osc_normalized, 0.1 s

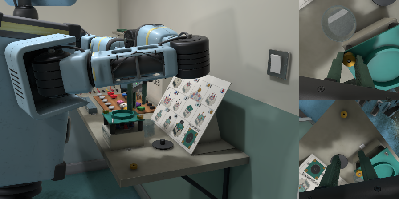R 341 -120 220, 0 0 -100, -72 70 0, 35. L 446 77 128, 0 1 -100, -84 -55 0, 23. Base. Camera -271 -1024 529, 57 78 -27, 81 -59 1

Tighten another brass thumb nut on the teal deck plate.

[0.000, 0.000, 0.000, 0.000, 0.000, 0.000, 0.36, 0.000, 0.000, 0.000, 0.000, 0.000, 0.000, 0.67, 0.000, 0.000, 0.000]
